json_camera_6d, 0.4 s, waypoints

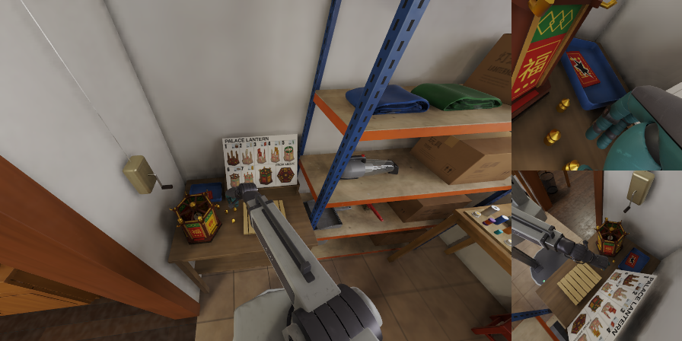R -126 182 945, -1 72 69, -68 -51 52, 28, tips 15 26 122, 24 69 123, 6 69 123, -9 31 79, -18 33 71. Base. Camera 880, 0 -72 -70
{"arm": {"position": [-0.126, 0.182, 0.945], "rotation": [-0.732, 0.469, -0.495, -0.682, -0.513, 0.522], "gripper": 0.028, "thumb": [0.015, 0.026, 0.122], "index": [0.024, 0.069, 0.123], "middle": [0.006, 0.069, 0.123], "ring": [-0.009, 0.031, 0.079], "little": [-0.018, 0.033, 0.071]}, "base": [0.000, 0.000, 0.000]}

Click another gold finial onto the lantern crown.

{"arm": {"position": [-0.120, 0.204, 0.980], "rotation": [-0.822, 0.394, -0.411, -0.570, -0.575, 0.587], "gripper": 0.029, "thumb": [0.015, 0.026, 0.121], "index": [0.024, 0.069, 0.123], "middle": [0.006, 0.069, 0.122], "ring": [-0.009, 0.031, 0.078], "little": [-0.018, 0.033, 0.071]}, "base": [0.000, 0.000, 0.000]}
